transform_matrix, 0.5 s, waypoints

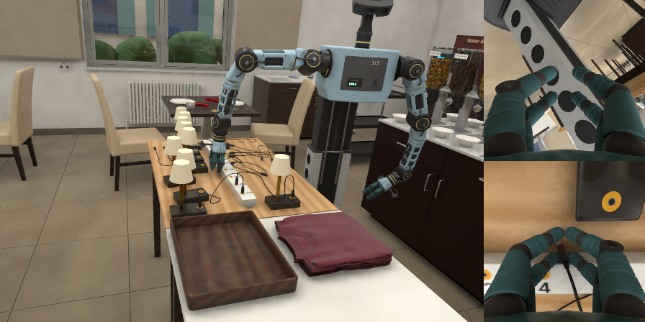R 9 -614 836, 1 -8 -100, -99 -17 0, 0, tips 18 -8 132, 19 9 132, -19 13 132, -19 -15 132. L -27 223 668, -10 -77 -63, 66 -53 53, 17, tips 19 17 131, 19 -17 131, -19 -16 131, -19 17 131. Base. Camera 1550 -751 1465, -92 16 -36, 14 99 7
right matrix: 0.171 -0.985 0.012 0.009 -0.982 -0.172 -0.083 -0.614 0.083 0.003 -0.997 0.836; gripper: 0.000; thumb: 0.018 -0.008 0.132; index: 0.019 0.009 0.132; middle: -0.019 0.013 0.132; ring: -0.019 -0.015 0.132
left matrix: 0.742 0.663 -0.099 -0.027 0.368 -0.527 -0.766 0.223 -0.560 0.532 -0.635 0.668; gripper: 0.017; thumb: 0.019 0.017 0.131; index: 0.019 -0.017 0.131; middle: -0.019 -0.016 0.131; ring: -0.019 0.017 0.131
base: 0.000 0.000 0.000

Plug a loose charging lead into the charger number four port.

right matrix: 0.171 -0.985 0.012 0.009 -0.982 -0.172 -0.083 -0.614 0.084 0.003 -0.996 0.878; gripper: 0.004; thumb: 0.018 -0.010 0.131; index: 0.019 0.011 0.131; middle: -0.019 0.008 0.130; ring: -0.019 -0.006 0.130
left matrix: 0.742 0.663 -0.099 -0.026 0.368 -0.526 -0.767 0.223 -0.561 0.532 -0.634 0.668; gripper: 0.018; thumb: 0.019 0.016 0.131; middle: -0.019 -0.017 0.131
